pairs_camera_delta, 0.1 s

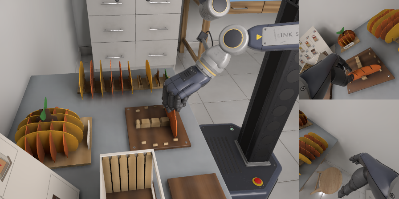R -66 -389 1000, -2 80 60, -100 3 -8, 96, tips 15 -12 123, 21 106 124, 4 106 125, -13 107 122, -28 104 102. L 67 23 724, -10 78 62, 96 -10 27, 2, tips 15 -35 124, 16 -59 126, 6 -45 72, -10 -39 64, -22 -40 58. Base. Camera 539, 3 -80 -60

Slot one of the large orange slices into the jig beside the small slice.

R: position x=+0 y=+0 z=+0 thumb thumb_x=+0 thumb_y=+0 thumb_z=+0 | L: position x=-6 y=-25 z=-11 grip=+1 thumb thumb_x=+0 thumb_y=+1 thumb_z=+0 index index_x=+0 index_y=+0 index_z=+0 middle middle_x=+0 middle_y=+0 middle_z=+2 ring ring_x=+0 ring_y=+0 ring_z=+1 little little_x=+0 little_y=+0 little_z=+1 | base forward=+0 left=+0 turn_left=+0.0
